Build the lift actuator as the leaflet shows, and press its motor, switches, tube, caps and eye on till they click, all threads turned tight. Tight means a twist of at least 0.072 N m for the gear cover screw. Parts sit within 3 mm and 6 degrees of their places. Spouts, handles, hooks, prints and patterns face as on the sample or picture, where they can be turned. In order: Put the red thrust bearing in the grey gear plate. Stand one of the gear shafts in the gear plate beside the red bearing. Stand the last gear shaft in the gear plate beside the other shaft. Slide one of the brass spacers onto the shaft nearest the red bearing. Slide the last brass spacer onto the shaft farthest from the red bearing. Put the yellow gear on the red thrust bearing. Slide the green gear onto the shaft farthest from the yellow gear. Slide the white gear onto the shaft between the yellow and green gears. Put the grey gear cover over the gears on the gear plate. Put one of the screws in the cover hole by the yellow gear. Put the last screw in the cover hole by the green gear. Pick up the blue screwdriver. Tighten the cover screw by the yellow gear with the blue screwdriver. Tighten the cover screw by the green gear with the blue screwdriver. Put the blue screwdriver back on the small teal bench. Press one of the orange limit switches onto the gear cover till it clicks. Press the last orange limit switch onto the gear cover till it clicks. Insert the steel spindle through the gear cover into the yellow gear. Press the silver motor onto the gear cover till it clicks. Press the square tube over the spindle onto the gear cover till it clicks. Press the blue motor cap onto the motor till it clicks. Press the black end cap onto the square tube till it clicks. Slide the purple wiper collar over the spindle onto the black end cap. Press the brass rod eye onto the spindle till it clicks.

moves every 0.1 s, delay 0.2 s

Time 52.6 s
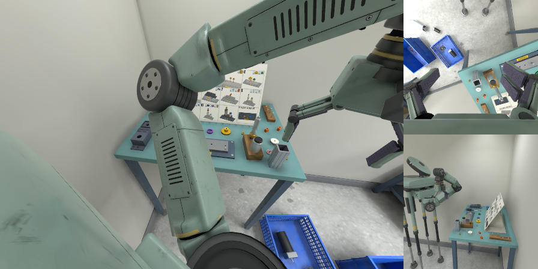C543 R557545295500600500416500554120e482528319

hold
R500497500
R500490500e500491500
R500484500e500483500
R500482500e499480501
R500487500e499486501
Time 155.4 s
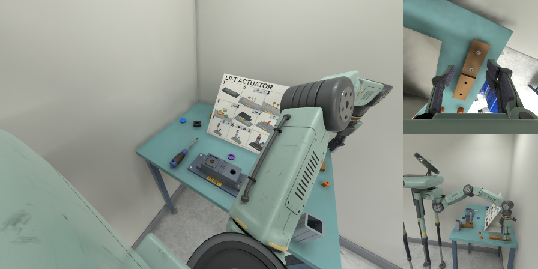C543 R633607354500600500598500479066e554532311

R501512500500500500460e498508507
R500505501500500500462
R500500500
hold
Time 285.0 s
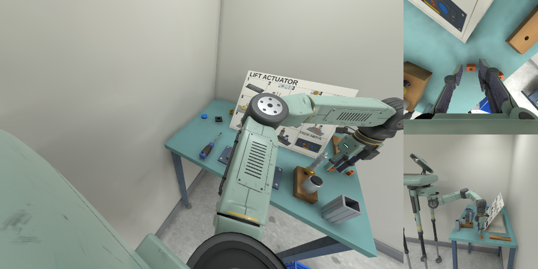C543 R630611329500600500600500507034e540550327

hold
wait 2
R500500500500500499466
hold
R501500500
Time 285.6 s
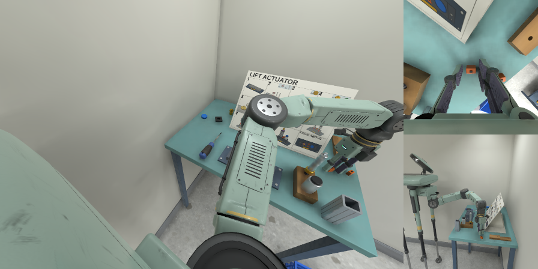C543 R630613329500600500600500507034e540551328

hold
hold
hold
hold
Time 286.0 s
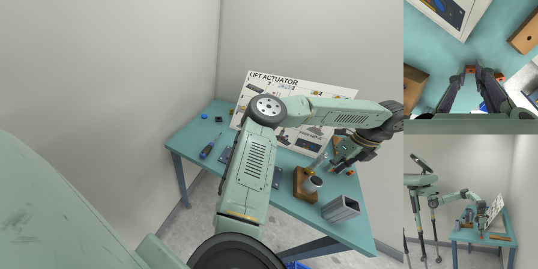C543 R630613329501600500600499507020e540551328

hold
hold
hold
R499488500
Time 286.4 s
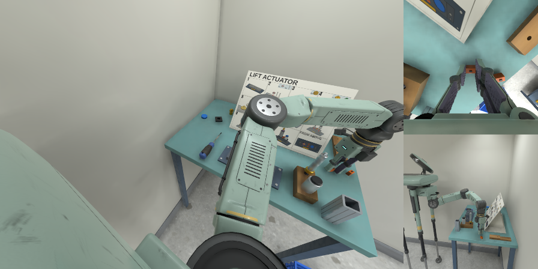C543 R630613329501600500600499507019e540551328

R495477500500499500500
R479473502501493500500
R461477504500487501500
R450483506499483500500e452492510
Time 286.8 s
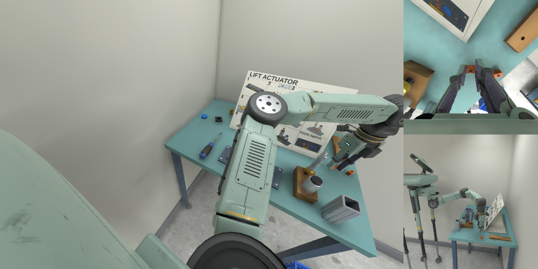C543 R629607329501600500600499508019e539549327

R446489506499481500500e448504512
R443492506499480501500
R443491506499480501500
R443490506500480501500e446498499
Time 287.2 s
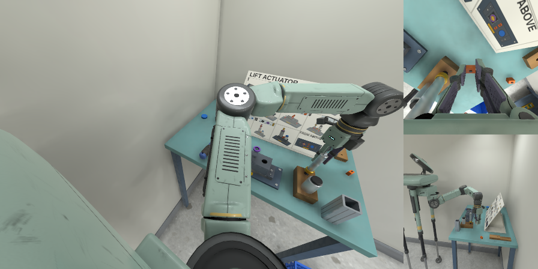C543 R608600331501600500595499532019e520545331

R443491506500481501500e447507499
R444492506499481501500e447505494
R443491506499480501500e446497487
R443491506499480501500e447494482
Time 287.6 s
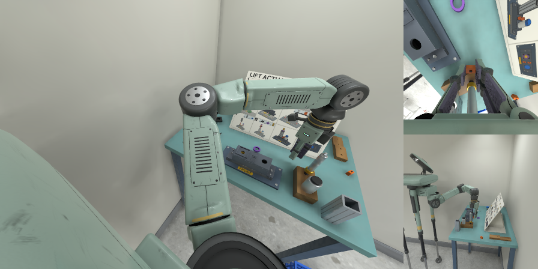C543 R585596334501600501582499557019e497545331

R445491506499481501500e449495480
R452493505499483500500e457497480
R459495504500486500500e464498481
R473503503500491501500
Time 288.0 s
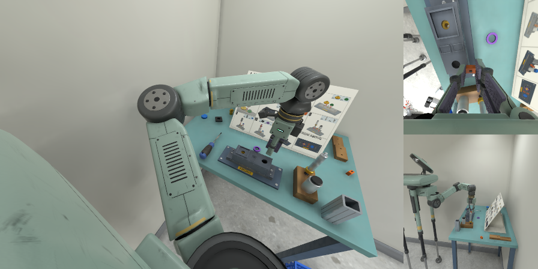C543 R562593336501600500563499577019e475543324

R486510502500495501500
R495510501
hold
hold
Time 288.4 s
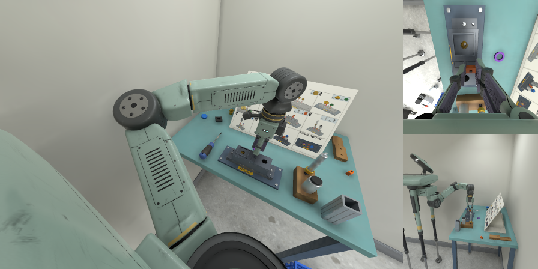C543 R552594337500600500554499584019e464543319

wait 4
R500501500
R501502500499500500500
R501504500
R501505500
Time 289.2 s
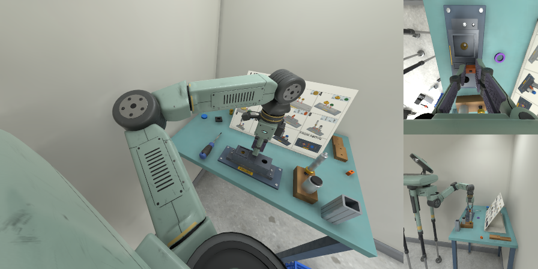C543 R552595337500600501554499584019e464544319

R500504500
hold
hold
R501501500
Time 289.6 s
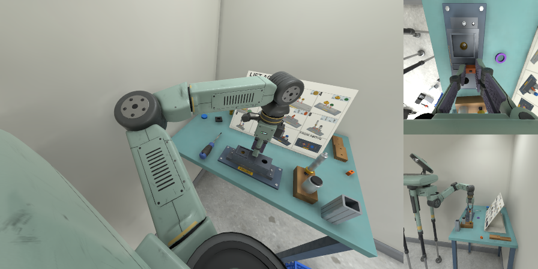C543 R552596338500600500554500584019e464544319

hold
R500500501
hold
R499500500
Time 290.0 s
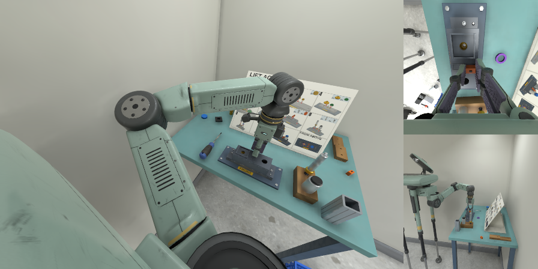C543 R552597338500600500554500584019e464545319

hold
R499500499
R500500499
hold
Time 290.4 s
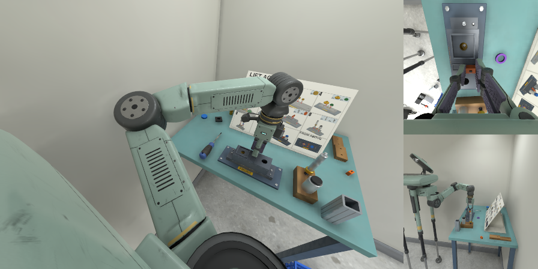C543 R552597338500600500554500584019e464545319

R501500499
hold
R501500499
R501500500
hold
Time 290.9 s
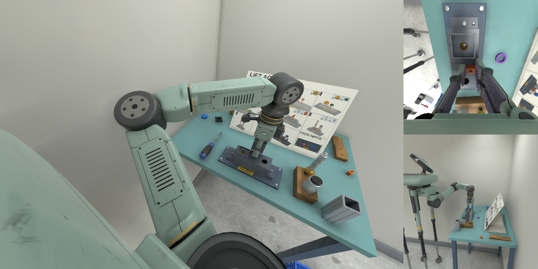C543 R552597337500600500554500584019e464544319

hold
R500500500
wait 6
R500502499
R500505499500501500500
R500506499
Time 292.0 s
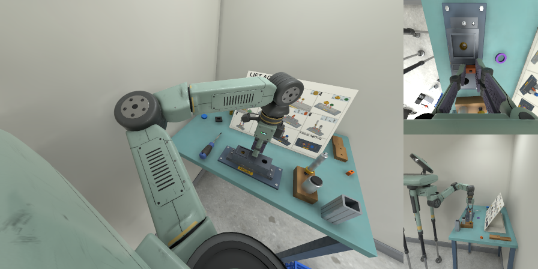C543 R552597338500600500554500584019e464545319

R500508500
R500509500
R500510500
hold
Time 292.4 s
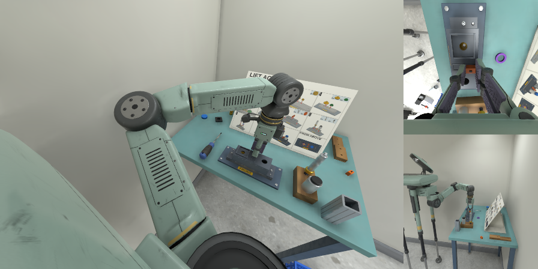C543 R552597338501600500554499584019e464545320

R501510499
hold
hold
R500504499
R500499499
R500498499
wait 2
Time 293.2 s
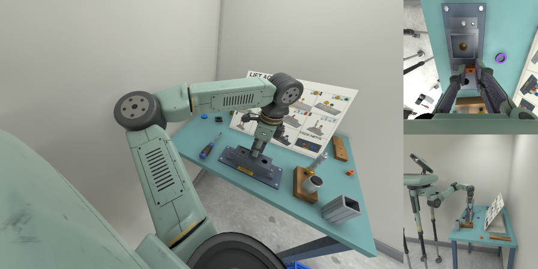C543 R552597337500600500554500584019e464544319

R500500500
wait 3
R500500499500500500510
R500500499500500500508
hold
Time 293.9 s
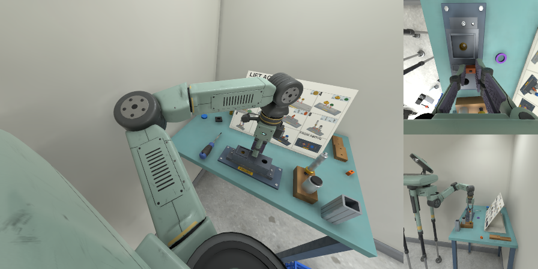C543 R552597338500600500554500584019e464545319

hold
hold
hold
R500487500
R502475500500501500500
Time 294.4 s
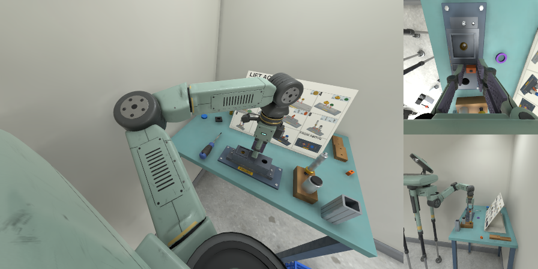C543 R552597337500600500554500584027e464545319

R512471498500507500500
R524477497500516500500
R537491495500525500500
R546505494500532500500
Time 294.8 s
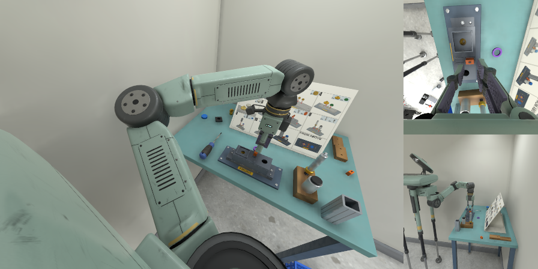C543 R555588337500600500560500580027e466541319

R551512493500535500500e548514524
R552513493500535500500e550516521
R553513492500536499500
R553513492500536499500
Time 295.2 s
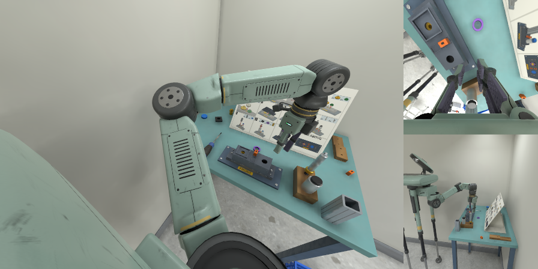C543 R574589334500600499589500545027e483543327

R552512493501536499500
R552513493501536499500
R553513493501536499500
R553513493500536499500
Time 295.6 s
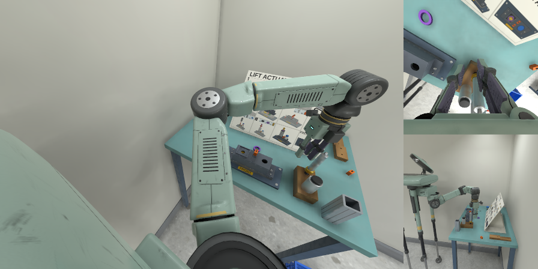C543 R596594331500600499600500494027e505548333

R552512493500536499500
R552513493501536499500
R552513493501535499500
R549512494501533499500
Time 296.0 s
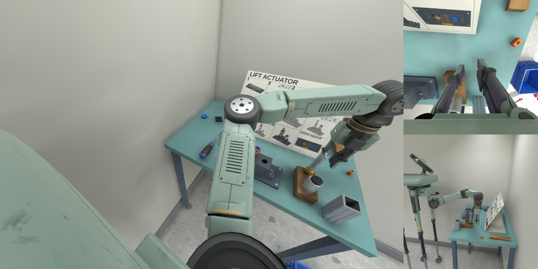C543 R618599328499600499584500445027e527553332

R544510495500530499500
R538509495500526499500
R530507497501520499500
R521505498501515499500
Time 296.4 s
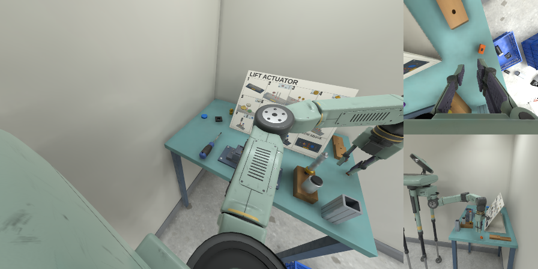C543 R638604325499600499550500414027e547557326

R511503500500508499500
R504501500
hold
hold
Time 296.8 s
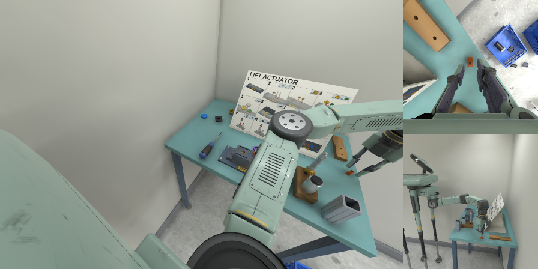C543 R646606324499600499534500406027e557559321

hold
hold
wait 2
R500507501501500500500
R501514502
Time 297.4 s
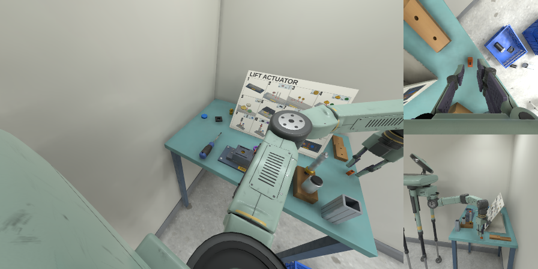C543 R645606324500600499534500406027e556559321

R501517502
R501514501
R500508500
hold
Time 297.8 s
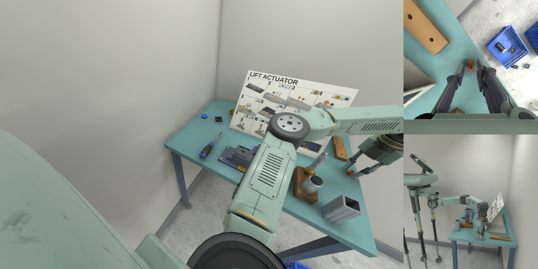C543 R646611324500600500534500406027e556561322

hold
hold
R500500500500500500473
hold
hold
